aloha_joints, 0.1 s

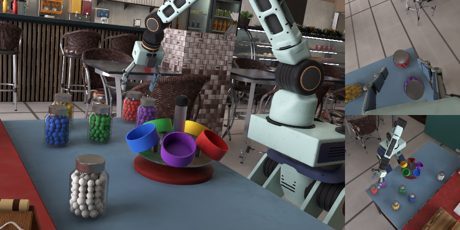R joints 9 33 -50 107 6 29 43, 325 -484 148, -7 -50 -87, -99 12 1, 98. Torso joints 286. Base. Camera 941 788 383, -51 -83 -23, -86 50 11
[0.163, 0.581, -0.868, 1.862, 0.100, 0.509, 0.752, 0.71, 0.286, 0.000, 0.000, 0.000]

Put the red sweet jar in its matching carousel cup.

[0.191, 0.594, -0.845, 1.858, 0.110, 0.491, 0.735, 0.71, 0.286, 0.000, 0.000, 0.000]
